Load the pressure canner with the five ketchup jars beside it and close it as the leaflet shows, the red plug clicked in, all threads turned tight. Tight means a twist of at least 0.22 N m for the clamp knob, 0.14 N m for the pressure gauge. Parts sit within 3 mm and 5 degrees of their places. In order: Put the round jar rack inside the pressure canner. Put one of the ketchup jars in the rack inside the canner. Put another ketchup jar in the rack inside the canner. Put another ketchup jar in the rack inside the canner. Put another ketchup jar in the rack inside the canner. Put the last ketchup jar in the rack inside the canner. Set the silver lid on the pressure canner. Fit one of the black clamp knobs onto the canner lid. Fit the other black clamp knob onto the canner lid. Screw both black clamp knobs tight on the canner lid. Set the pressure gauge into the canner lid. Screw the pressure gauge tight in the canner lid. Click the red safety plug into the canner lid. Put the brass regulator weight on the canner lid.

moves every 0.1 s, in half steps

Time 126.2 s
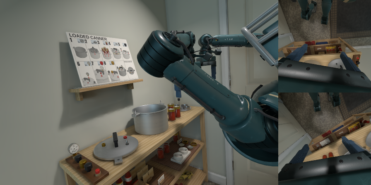C508 R595523452499600501413500451110e668482436 L550530397500600501413500451110e513493334

hold
hold
L498502506502502501500
L498502514506504500500
L496504522512506502500
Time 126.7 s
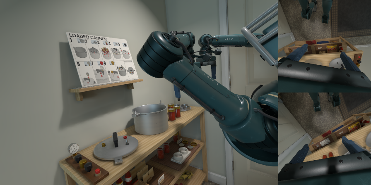C508 R595523452499600501413500451110e668482436 L549530399500600504412502453110e512493334

L493506529516510501500
L493504538520514502500e495504494
L490502547526516504500e497504495
L488500553529520507500e493508496
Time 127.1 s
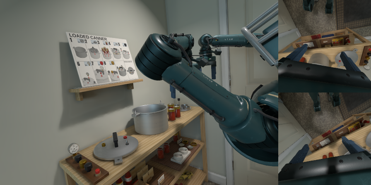C508 R596523452499600501413500451110e668482436 L547531408499598521407507464110e511495334

L486498560533524508500e490510497
L486494567538526512500e491512495
L487488571542530515500e489514495
L486480573544534520500e489516497
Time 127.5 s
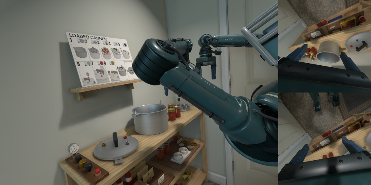C508 R595523452499600501413500451110e668482436 L544529423497587549401504487110e509497333

L487470576549538525500e487516494
L492460573551542530500e487518494
L498452568554544535500e485520493
L504444564557546540500e486520492
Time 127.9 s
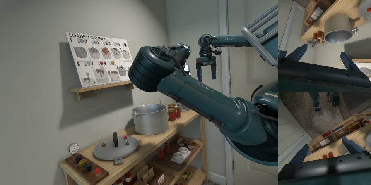C508 R595523452499600501413500451110e668482436 L543519439499561579404478515110e506501332

L513434554559548547500e486520492
L523430540559548553500e486522492
L536430528562550558500e486524492
L547430512564550563500e485526489
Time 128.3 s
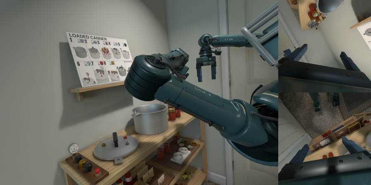C508 R595523452499600501413500451110e668482436 L549504447514522596432431526110e504505331

L556434494566550566500e486524490
L566436476569548569500e486524490
L568442462573546570500
L567448451573544570500
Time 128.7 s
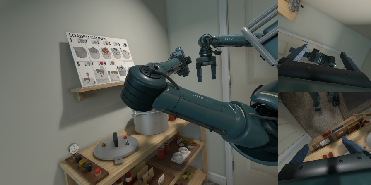C508 R595523452499600501413500451110e668482436 L563491441546489588485401495110e501511329

L563456444573542570500
L556470440571540570500
L547492441566538570500e494510505
L536516444560536572500e493512508
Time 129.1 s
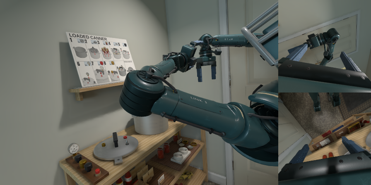C508 R595523452499600501413500451110e668482436 L574486428577484562528421445110e499513329

L524542447553536573500
L511564451548534575500
L492580458542532575500e496510505
L474590467536530576500e496510507
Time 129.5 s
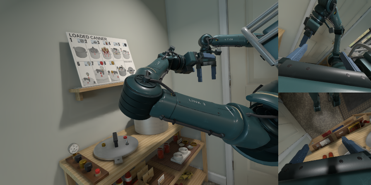C508 R596523452499600501413500451110e668482436 L575501418590515540543468416110e498515330

L455598476528528573500e496510507
L441598480522526573500e496508507
L426594482514524571500e496506505
L412590486508520569500e498504506
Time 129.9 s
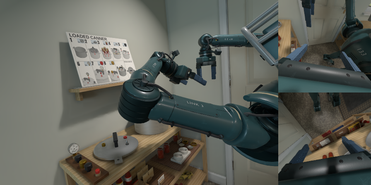C508 R595523452499600501413500451110e668482436 L561522414576557530534503406110e497518331

L404580486503516566500e498506506
L400570484498514560500e498506506
L398558484493512556500e498504506
L399546480488508553500e498504506
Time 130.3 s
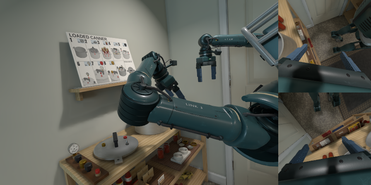C508 R595523452499600501413500451110e668482436 L539537411546586522521513403110e497519332

L403536477488506547500e499504504
L409528477487504542500e499504504
L418520475485502537500e499502504
L428512476486500531500e499502504
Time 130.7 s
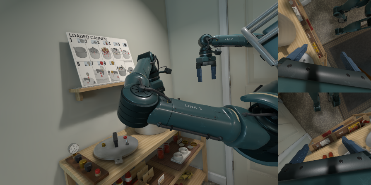C508 R595523452499600501413500451110e668482436 L519543405519597511515508402110e496521332

L438508477487500528500e499502504
L448504478487500523500e499502504
L460502481488498517500
L469500486492498514500
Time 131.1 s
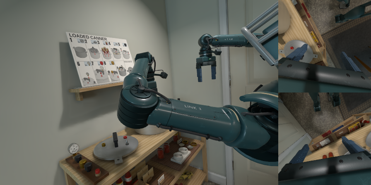C508 R595523452499600501413500451110e668482436 L508544400504600502516502401110e496521332

L476500489495500511500
L487500494496500505500
hold
L500500500
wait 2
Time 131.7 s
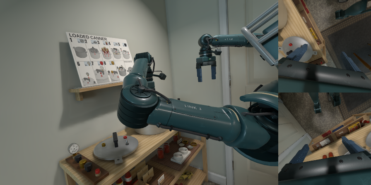C508 R595523452499600501413500451110e668482436 L506543399500600500515500401110e496521332

B502499501
B508497506
B519493513
B531489521
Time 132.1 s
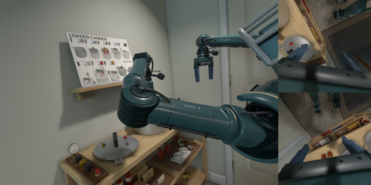C508 R592522456499600501414500449110e665482440 L504543401500600500518500402110e496521334

B541485528
B549483533
B555481537
B559480540
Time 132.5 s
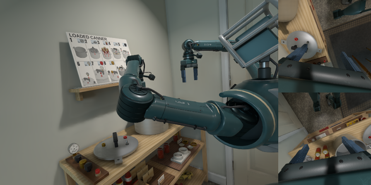C508 R577523476499600501420500440110e653482465 L495543412500600500528500404110e494521343

B561480541
B560480541
B556481539
B551482535
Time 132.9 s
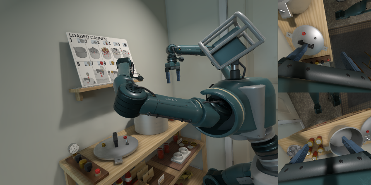C508 R556523496499600500428500431110e632482495 L483544422500600500540500408110e491521354

B544485530
B535488524
B524491517
B513495509
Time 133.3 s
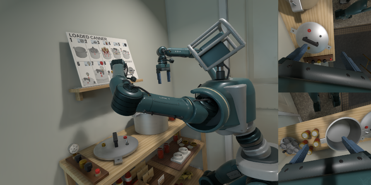C508 R544523505499600500432500426110e618482512 L476544427500600500546500411110e488521360

hold
hold
hold
hold
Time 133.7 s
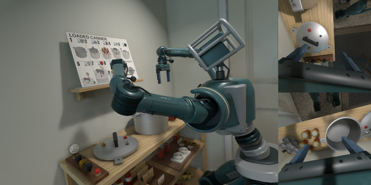C508 R544523505499600500432500426110e618482513 L476543427500600500546500411110e488521360

hold
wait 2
R500494500e500494500 L500494500e500494500
R500480500e500480500 L500480500e500480500
R500466500e500466500 L500466500e500466500
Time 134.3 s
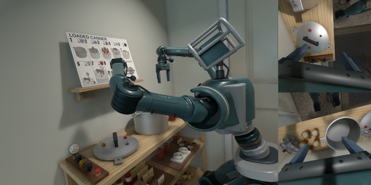C508 R544521505499600500432500426110e618480513 L476542427500600500546500411110e488519361

R500456500e500458500 L500456500e499458502
R500448500e499456498 L500448500e501454502
R500450500e499458498 L500450500e501454502
R500456500e500460500 L500456500e499458502
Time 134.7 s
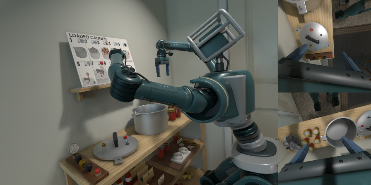C508 R544510505499600500433500426110e617471512 L476531427500600500546500411110e488509361

R500462500e500460500 L500462500e500460500
R500462500e500460500 L500464500e500462500
R500460500e500460500 L500460500e500462500
R500460500e500460500 L500460500e500460500
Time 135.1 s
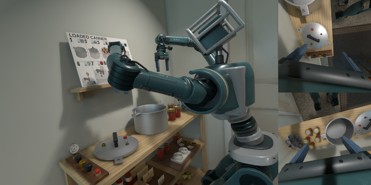C508 R544501505499600500432500426110e617462512 L476522427500600500546500411110e488501361

R500462500e499460502 L500462500e501460498
R500462500e501460502 L500462500e501460498
R500466500e501460502 L500466500e499462498
R500478500e501466502 L500478500e499470496
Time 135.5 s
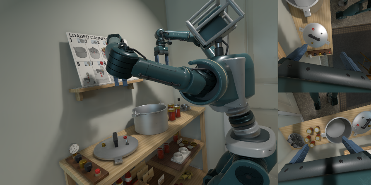C508 R544493505499600500433500426110e617453513 L476513427500600500546500411110e488492361

hold
hold
hold
hold
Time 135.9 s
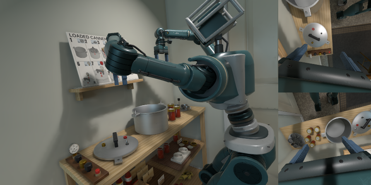C508 R544492505499600500432500426110e618451513 L476513427500600500546500411110e488490361

hold
R512502522500500500460 L500518500500500500460
R523504547500502500460 L500542500500500500460e505504485
R535510569500502500460 L500564500500500500460
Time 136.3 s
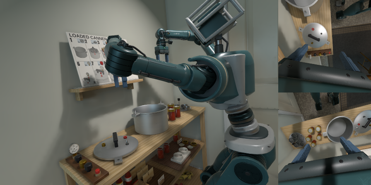C508 R546492508499600500432500426099e620452515 L476516427500600500546500411106e488491359

R544512582502502501460e546518533 L500578500500500500460
R549516592501502502466e551520532 L500590500500500500460
R549518594501502502500e550526536 L500592500500500500467
R549520594502504501500e542540546 L501590498
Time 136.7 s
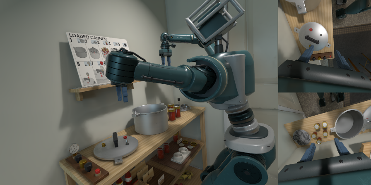C508 R555495527498600501431499427063e631457523 L476533427500600500546500411070e488497355

R549524594504504501500 L501588498
R547526594504504501500 L500572500
R548528590504504501500 L500552500
R546536589504504501500 L500528500
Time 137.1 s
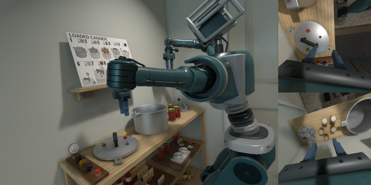C508 R567501550496600503429500430052e639466532 L476552427500600500546500411050e487502354

R545544587502504501500 L500512500
R543550584501504502500
R542556582503504503500
R539564577504504501500e526552525
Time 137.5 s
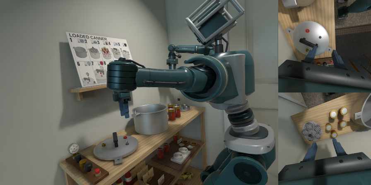C508 R576512569495600505427499432052e646475537 L476554427500600500546500411050e487503353

R535570571504506501500e522556525
R532576566503506503500e521552521
R530582559503504503500e521554519
R528588552504504501500
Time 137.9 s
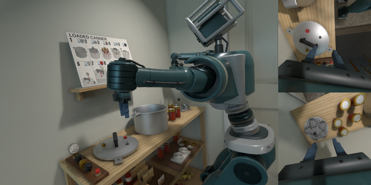C508 R584529584493600507424499435052e650487542 L476553427500600500546500411050e487503353

R525592549504504501500
R522594544503504503500
R519596541503504503500e510546509
R517598539
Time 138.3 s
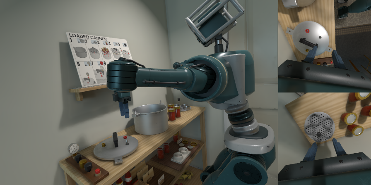C508 R588550595492599509422500437052e653497545 L476554427500600500546500411050e487503353

R515596534502502501500
R513584527502504501500
R510568522
R506542514
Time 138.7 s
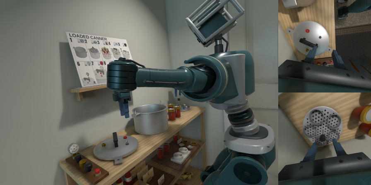C508 R591569601492599510421500439052e651504546 L476553427500600500546500411050e487503353

R503520505501500502500
hold
R500500500
hold
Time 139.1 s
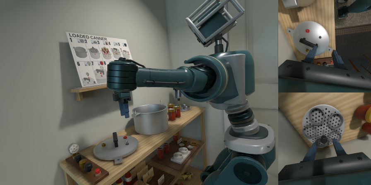C508 R592571602491599511421500439052e651505546 L476553427500600500546500411050e487503353

hold
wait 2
R499510502
R501522502
R501532502
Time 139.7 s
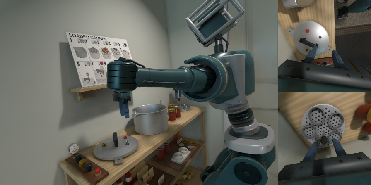C508 R591573602491599511421500439052e651506547 L476553427500600500546500411050e487503353

R501538502
R500538500
R500530500
R500518500
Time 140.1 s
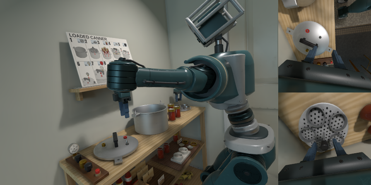C508 R592581602491599511421500439052e650508547 L476553427500600500546500411050e487503353

R502508501
hold
R500500500
R500500500501500498460
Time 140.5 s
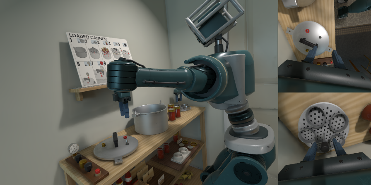C508 R592582603491599511421500439052e650509547 L476553427500600500546500411050e487503353

R500500500501500498460
R500500500500500500460
hold
hold
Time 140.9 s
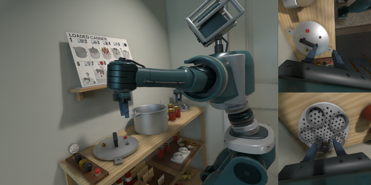C508 R592582603492599511421500439052e649509547 L476553427500600500546500411050e487503353

hold
R500500500500500500460
R500500500500500500464
hold
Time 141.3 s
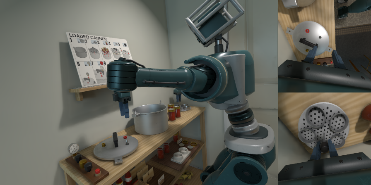C508 R592582603492599511421500439023e649509547 L476553427500600500546500411050e487503353

hold
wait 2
R499476498
R495450494
R488424492e506470495
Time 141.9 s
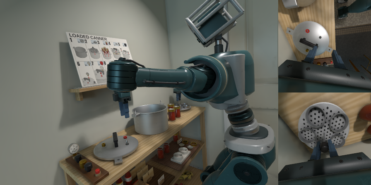C508 R591577602492599511421500439023e650507547 L476553427500600500546500411050e487503353

R484408485e504462495
R477404474
R469410464
R460422452
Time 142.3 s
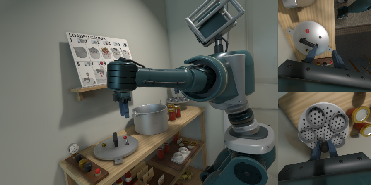C508 R588560598492599511421500439023e651500546 L476554427500600500546500411050e487503353

R452434439 L500500500
R446446431
R445454427
R444460424500500500500e476472497
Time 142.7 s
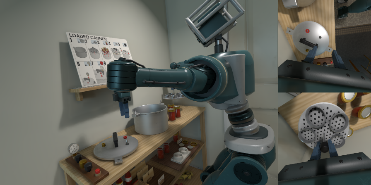C508 R576546582492599511421500439023e649495545 L476553427500600500546500411050e487503353

R442464422e468468496
R440466421e464470495
R440468421e459472496
R443470420e456472495
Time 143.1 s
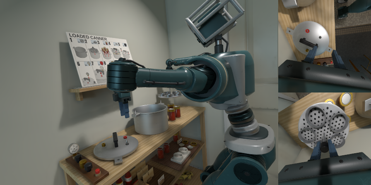C508 R563539564492599511421501439023e641488544 L476553427500600500546500411050e487503353

R441472419e450470491
R441476419e445472489
R439480419e441474486
R441486417e438474483
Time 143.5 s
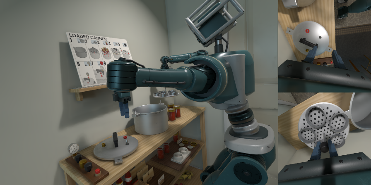C508 R551534548492599511421500439023e629482542 L476553427500600500546500411050e487503353

R441488417
R440488417500500500500
R440492417
R440494417
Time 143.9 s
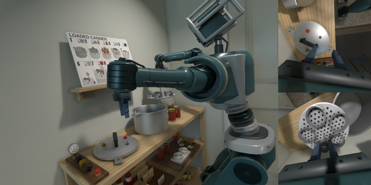C508 R538532530492599511421501439023e614478537 L476553427500600500546500411050e487503353

R440496417e428482463
R439498419e427484457
R438504421e428492455
R439518425e427504457
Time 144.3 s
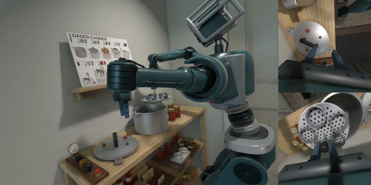C508 R523532509493599511421501439023e598475528 L476554427500600500546500411050e487503353

R441530432e431512458
R451536448e441518466
R461536463e456518474
R477524480
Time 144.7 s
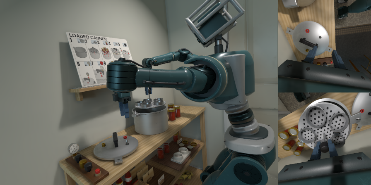C508 R512540497493599511421501439023e585478520 L475553427500600500546500411050e487503353

R490510491
hold
hold
hold
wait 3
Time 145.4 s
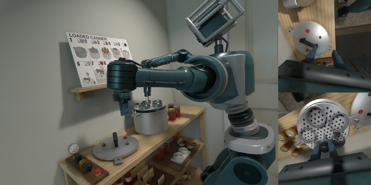C508 R511542496492599511421500439023e584479519 L476553427500600500546500411050e487503353

R501510502
R501526502
R501548502498498499500
R499564502
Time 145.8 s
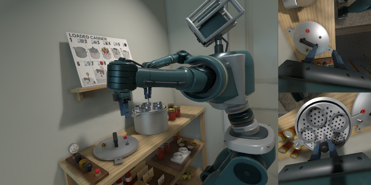C508 R511548497492599510421500439023e583482520 L476553427500600500546500411050e487503353

R500576500
R501582498
R502582499e485534502
R502580501e485532500
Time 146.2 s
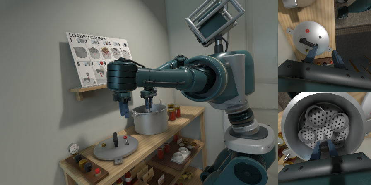C508 R511566497492599510421500438023e580490522 L476554427500600500546500411050e487503353

R500568500
R501552498
R501528498
R500510500
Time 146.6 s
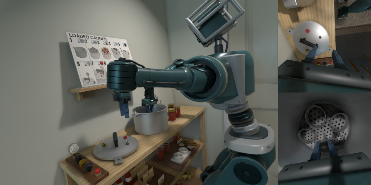C508 R511578497492599510421500438023e578496522 L475553427500600500546500411050e487503353

hold
hold
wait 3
R502496499
hold
